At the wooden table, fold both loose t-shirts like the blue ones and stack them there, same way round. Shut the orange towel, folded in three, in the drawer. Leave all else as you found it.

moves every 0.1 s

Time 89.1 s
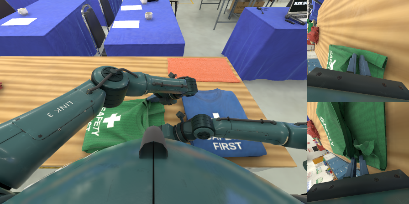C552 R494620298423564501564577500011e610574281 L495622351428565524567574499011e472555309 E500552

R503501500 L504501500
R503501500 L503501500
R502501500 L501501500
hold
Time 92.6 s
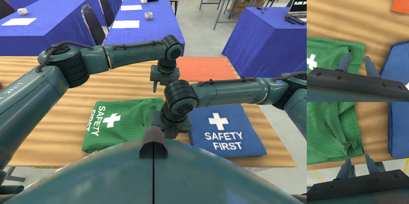C552 R507606298485599500599515499043e590558306 L507607352485599506599515498043e447545316 E500552

R496512499500500515500 L496513499506502515500
R497512498500500515497e527509479 L496513498506502515496
R496512498500500515500 L496513498506501515500
R495511499500500516496 L496512498505501515496
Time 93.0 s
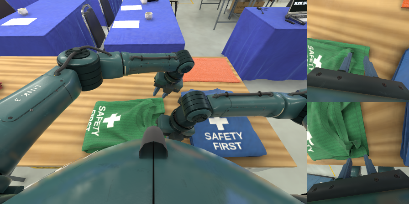C552 R506611298464593500593536500036e601563297 L506613351463592515593537499036e457547315 E500552

R495510499500500516500 L495511498505501515500
R495510499500500515500 L495511499505502515500
R493510498500500515500 L493512499504502515500
R491510498500500516500 L492512499502501515500
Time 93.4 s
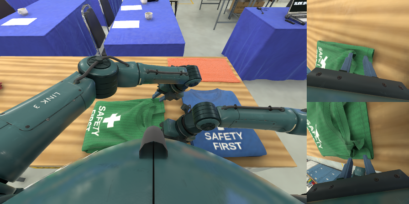C552 R503616297443582500582557500032e609568287 L503618350444580522582557500032e467550311 E500552

R490509499500501516500 L490511499501501515500
R488508499500501515500 L489508499501501514500
R486505499500500511500 L486505499501501509500
R484503500500500506500 L484503498501501505500
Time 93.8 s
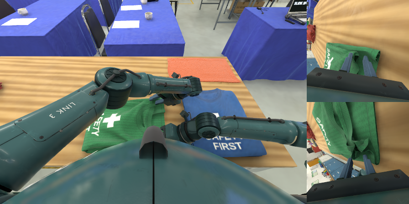C552 R498619297427568501568573500032e611572281 L498622350430567524569572500032e473555308 E500552

R480502501 L479501499e482495509
R479501500 L479501499e479493510
R487500500 L486501499
R496500500
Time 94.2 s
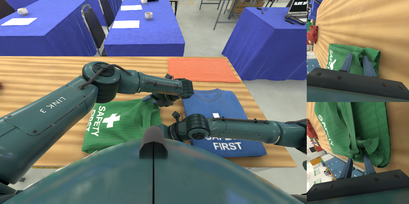C552 R491620297426567500567574499032e606576284 L491622349429566525568573500031e466553311 E500552

R500500500 L500500500
hold
hold
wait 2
L501501500
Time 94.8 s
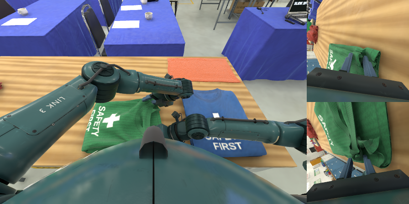C552 R490620297426567501567574499032e606577284 L491622349429566525568573500031e466553311 E500552

hold
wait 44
R500500501500500500493 L499501500500500500494
R499501501500500500490 L499501500500500500490
R499501501500500500490 L498501500500500500490
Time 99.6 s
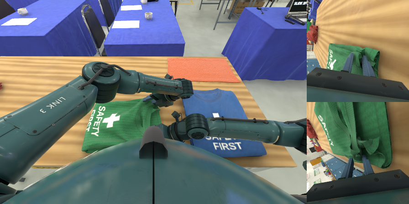C552 R490620297426567501567574499023e605577284 L491622349429566525568573500022e466553311 E500552

R499501501500500500490 L498500501500500500490
hold
R499500501500500500495 L499500500500500500496
hold
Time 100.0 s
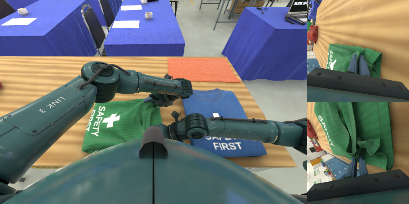C552 R490620297426567501567574499008e605577284 L490623350429566525568573500008e465553311 E500552

R500501501500500500495 L498501500500500500495
R500501502
hold
L499500500
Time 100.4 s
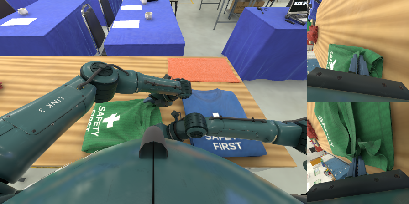C552 R490620298426567501567574499004e605577284 L490623350429566525568573500005e465553312 E500552

R499500500
hold
hold
hold
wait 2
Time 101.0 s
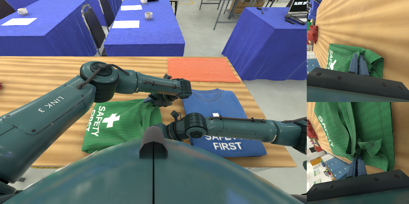C552 R490620298426567501567574499004e605577285 L489623350429566525568573500005e465553312 E500552

R505498499500500499500 L505497501500500499500
R509496498500500497500 L509495502500500497500
R511496498500500497500 L511495502501501496500
R510496498500499497500 L511496502501501496500
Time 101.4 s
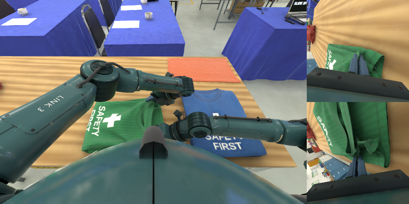C552 R493619297428570500570572499004e607575284 L493621350432569526571570500005e466552312 E500552

R511498499500499496500 L512498501500501496500
R511500499500500496500 L512499501500501496500
R511501498500500496500 L512501502501501496500
R511502498500500496500 L511502502501500495500
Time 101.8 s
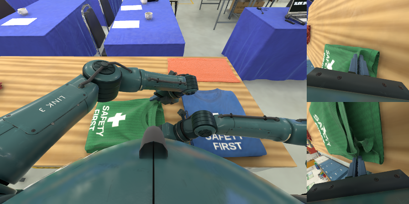C552 R498619297432574500574568500004e609573283 L498621351437573527575566500005e468552311 E500552

R512504499500500496500 L511505501501500495500
R511505499500500496500e505493500 L511506501501501495500
R507504499 L507504501
L503501501
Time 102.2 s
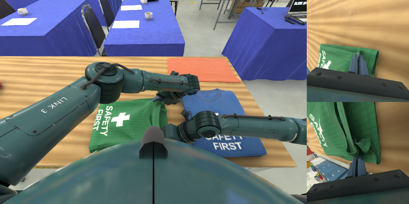C552 R502620296436576500576564500004e611570283 L502622351441575528579562500005e469553310 E500552

hold
R500500500 L500500500
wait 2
R503500500500500498500 L503501500500500498500
R507501500500500496500 L507501500499500495500
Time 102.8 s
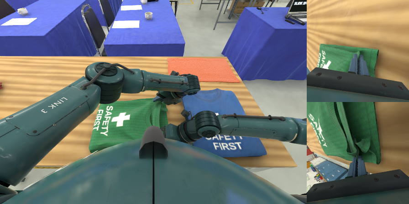C552 R502620296436577500577564500004e611570283 L502622351441576528579562500005e469553310 E500552

R508501500500500495500 L508502500499499495500
R507501499500500495500 L507502501499499495500
R505501499 L505501500
hold
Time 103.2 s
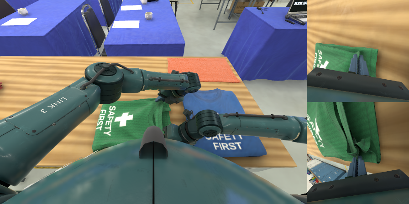C552 R505621296441581501581559500004e612569283 L505623351446580526583556500005e469553310 E500552

hold
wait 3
R501500500500500500510 L501500501500500500510
R501500500500500500508 L502500501500500500507
R502500500
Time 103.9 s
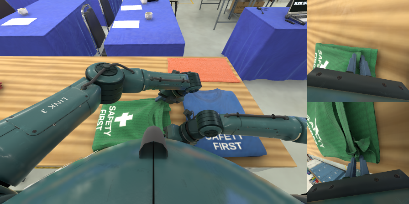C552 R505621296441581501581559500012e612569283 L506623351446580526583556500012e469553310 E500552

R502500500500500500506 L501500500500500500506
L502500500
R501499500 L502500500
hold
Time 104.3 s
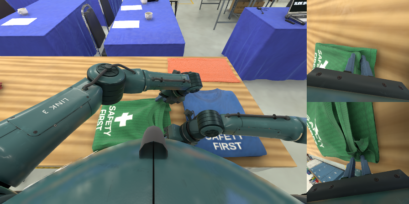C552 R506621296441581500581559499018e613568282 L506623351446580526583556500018e470553310 E500552

hold
hold
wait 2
R510495500500500493506 L510493500498499493506
R518489500500500486513 L519487500495498486513
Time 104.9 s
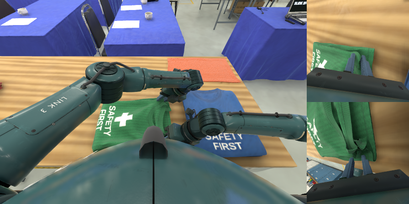C552 R508620296444583500583556500023e613567283 L508622351449582525585553499018e470553310 E500552

R515486501500500483500 L515485500494498484500e486487508
R507487501499499483509 L507487499494498484512
R502488501499500483500 L502487499493498484500
R500489502500500483510 L500488499493498485510
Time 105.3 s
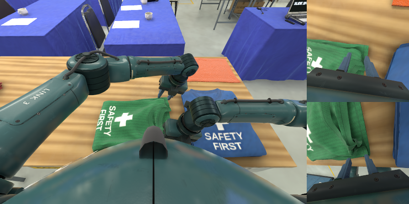C552 R512614296467594500594533499040e606564293 L512616351470594515595531498039e461549314 E500552

R498489502501500483500 L498488499493498485500
R496489502500500483509 L496489499493499484510
R493489502500500483500 L493490499493499484500
R492490502500500484500e459488525 L492491499493499486500
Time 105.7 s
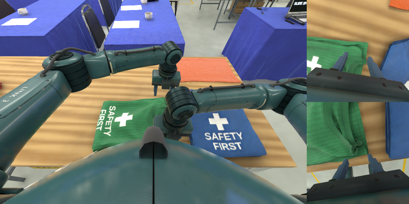C552 R510609297491600500600509499058e590561305 L511611351493600504600507498058e447549316 E500552

R495494501500500490500 L494495499495499492500
hold
L501500499500500500500
hold
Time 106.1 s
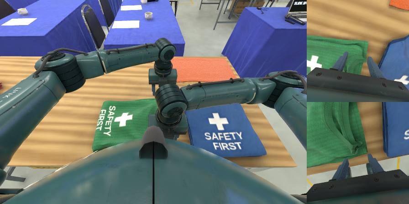C552 R509608297500600500600500499058e583558309 L509610350500600500600500499058e442550316 E500552

hold
hold
hold
R498510501 L498510499
R496519502 L495519499500500500497
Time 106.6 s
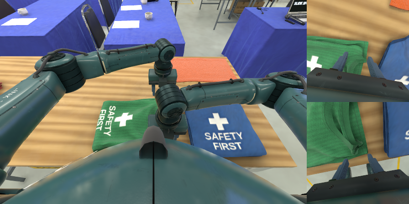C552 R508610297500600500600500499058e583559309 L509611350500600500600500499058e442550316 E500552

R495522503 L494523498
R494522502500499500497 L494522498e495508498
R495522502 L494522498e495507498
R496520502 L495521498
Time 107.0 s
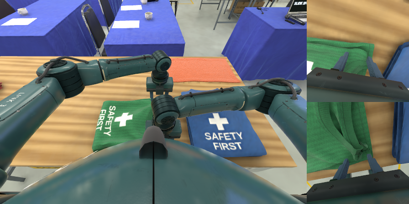C552 R506619298501600499600499500055e581564308 L506621349500600500600500499055e440554315 E500552

R497512501 L497513499
hold
hold
R500500500
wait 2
R500501500 L500501500
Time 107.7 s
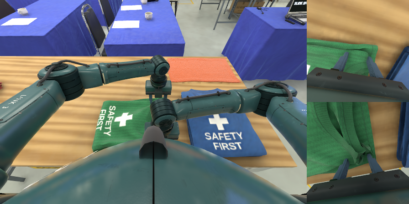C552 R505622298500600500600500500055e580565307 L505624349500600500600500499055e439556314 E500552

R500502500 L500503500
R500503500 L500504500
R500504500 L500504500
R500504500 L500505500
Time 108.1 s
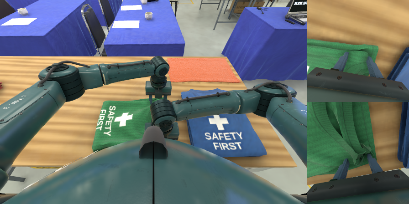C552 R505624298500600500600500500055e580566307 L505625349500600500600500499055e439557314 E500552

R500504500 L500505500
R500504500 L500504500
R500504500 L500503500
L500503500
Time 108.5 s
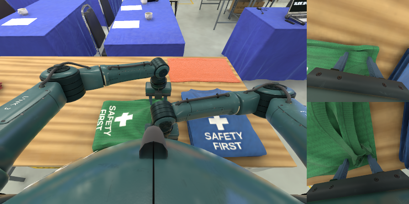C552 R505625299500600500600500500055e580567307 L505627349500600500600500499055e440557314 E500552

L500504500
R501503500
hold
L500504500
R500504500
R500504500500500499494 L500504500500500499493
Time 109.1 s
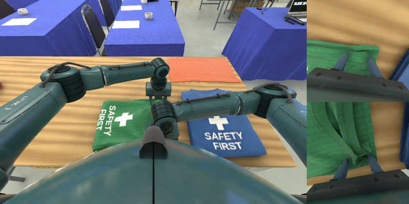C552 R505625299499600500600501500055e581567307 L505627349500600500600500499055e440557314 E500552

R499503500 L499504500
R498503500499500499490 L497504500500500499490
R498504500 L497504500
R499504500500500499490 L498504500499500500490
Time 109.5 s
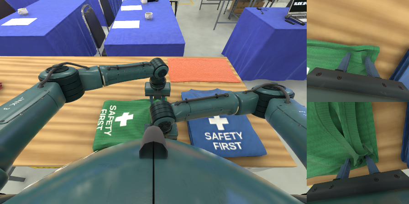C552 R504625299499600500600501500044e580567307 L504627349500600501600500499043e439557314 E500552

R498503500 L497504500
R499504500499501498492 L497504500500500499493
R499504500 L497504500
R499504500500500499493 L497504500500500500492
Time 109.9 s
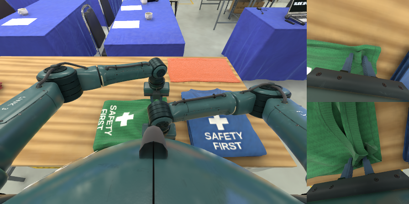C552 R503625299500600500600500499027e578567308 L503627349500600501600500499028e438557314 E500552

R499504500500500499500 L497505500
R499504500499500498493 L497505500499500500492
R498504500 L496504500
R499504500499500499494 L495505500500499500493
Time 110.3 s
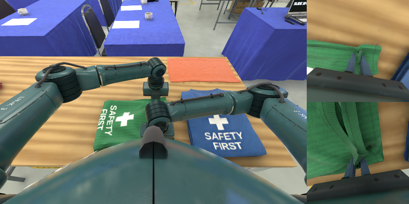C552 R501625299500600500600500500015e577567308 L502627349500600500600500499015e437557314 E500552

R499504500 L495505500
R499504500500500499495 L495505500499500500495
R498504500500500499495 L495505500499500500495
L495505500
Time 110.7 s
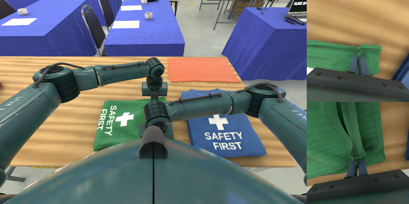C552 R500625299500600500600500500007e575568308 L501627349501600500600499499007e435558314 E500552

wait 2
L497504500
R500503499
L497505500
hold
R500504500
hold
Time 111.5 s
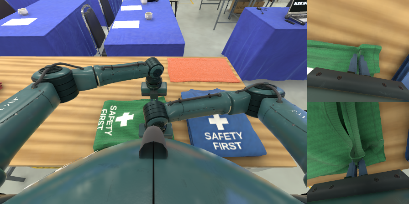C552 R500625299500600500600500500007e575567308 L501627349501600500600499499007e435558314 E500552

hold
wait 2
R501503498499501507500 L499503500502501508500
R502502497499501514500 L500502500505501514500
R504501497499501517500 L501502501506502516500
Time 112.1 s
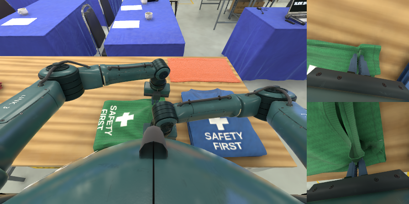C552 R501624298487599500599513499006e581568306 L501626349489599505599512498007e439556314 E500552

R503500497499500517500 L501500501506502515500
R503499497499500517500 L502499502506502515500
R503498497499501517500 L502499502506502516500
R503498497500501517500 L502498501507502516500
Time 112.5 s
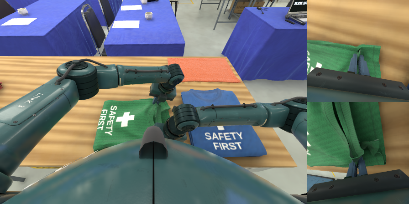C552 R502623297463593500593537499006e597570297 L502626350467593515594534497007e451554314 E500552

R503498496500500517500 L502498502507502515500
R503497497500500517500 L502498502507501515500
R502497498499500515500 L503498501506501514500
R501498498499500509500 L502498501504501509500
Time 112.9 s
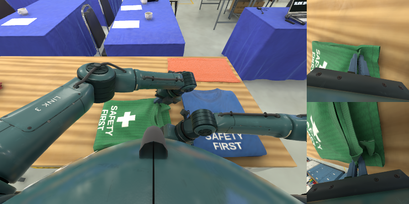C552 R504622297443582500582557499006e609570286 L503624350449583524585553499007e463554312 E500552

R501499499500500504500
R500500500
hold
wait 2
R501500500500500500510 L501500501
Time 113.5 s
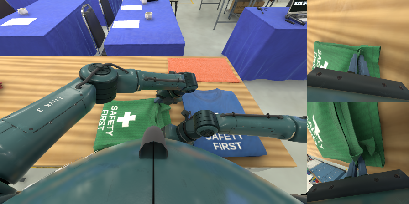C552 R504622297441581500581559499006e610570284 L503624350448582524584554500007e465554311 E500552

R502499499500500500507 L502499501500500500507
R502498499 L503499501
R502498500500500500505 L503499501500500500507
R502499501 L503499500
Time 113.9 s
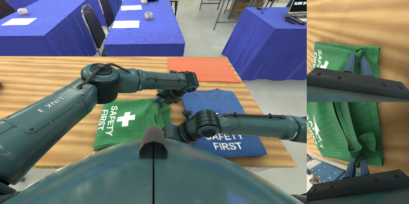C552 R504622296441581500581559499013e611569284 L504624351448582524584554500018e466554311 E500552

R502499500 L503498500
hold
hold
hold
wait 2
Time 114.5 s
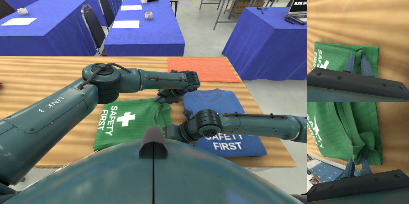C552 R505621296441581500581559499020e612569283 L505623351448582524584554500020e467554311 E500552

R512497500500500494505 L512498500498500494505
R522494500500500487510e503485506 L522495501496499488510e501494501
R519490500500500485500e497485514 L520490500494497486500e496492503
R512487500500500484506 L512487499492497486506e488492506
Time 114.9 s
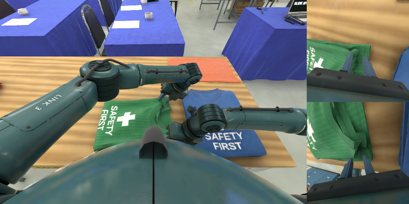C552 R512618296456590500590544499034e612564286 L512620351462591517592539499034e467552311 E500552

R507483501500500484500 L507483499491497487500
R505479502500500484504 L505479499491497487505
R504478501500500484500 L503478498491498487500
R501479501500499484500 L501479498492498488500
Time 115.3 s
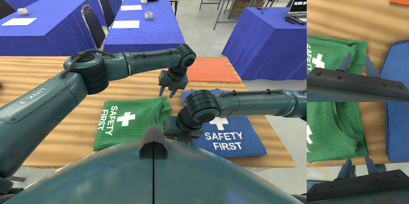C552 R514609296479598500598521499040e603559297 L514611350480598503598520499040e459549314 E500552

R497482501500499486500 L496481498496499489500
R492483501500500488503 L491483498499500489500
R484485501500500489500 L485484498500500489500
R478486501500500489500 L479486498500500489504
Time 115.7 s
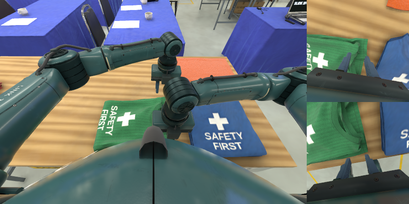C552 R510603296495600500600505499043e587554308 L510604349495600501600505499040e445548316 E500552

R473487501500500489500 L474487498499500489500
R472488501500500490500e450481517 L473488498499500490500
R482493501501500494500e469483510 L483493499
hold
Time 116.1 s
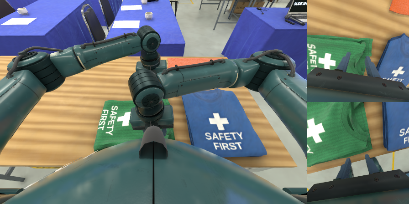C552 R500598296509600500600491499043e569548315 L501600349508600500600492499044e429548315 E500552

R501500500 L501500500500500500500
hold
hold
L500501500
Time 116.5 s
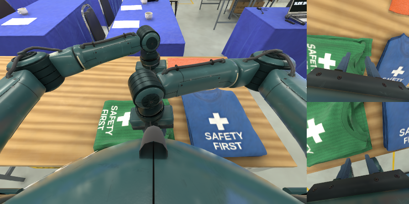C552 R500598296509600500600491499043e568548315 L500599349509600500600491499044e428548315 E500552

hold
hold
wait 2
B500503500
B500507500
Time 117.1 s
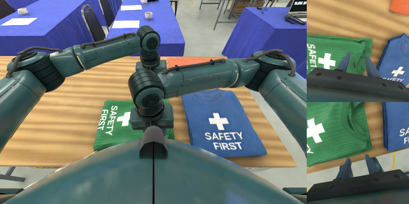C552 R500598296509600500600491499043e568548315 L500600349508600500600492499044e428548315 E500552

B500511500
B499514500
B499518499
B499521499
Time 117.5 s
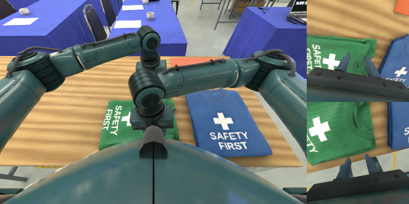C552 R500598296509600500600491499043e568548315 L500600349508600500600492499044e428548315 E500552

B499524499
B499527500
B499530500
B499532499
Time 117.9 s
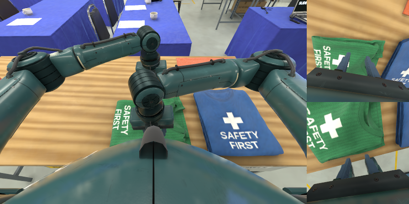C552 R500598296509600500600491499043e568548315 L500600349508600500600492499044e428548315 E500552

B499533499
B499535499
B499537499
B499538499
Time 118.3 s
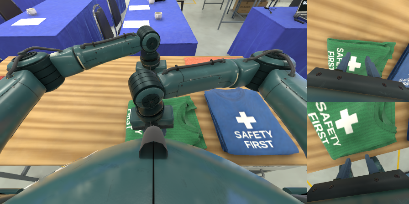C552 R500598296509600500600491499043e568548315 L500600349508600500600492499044e428548315 E500552

B499538500
B499538500
B499538499
B498537499
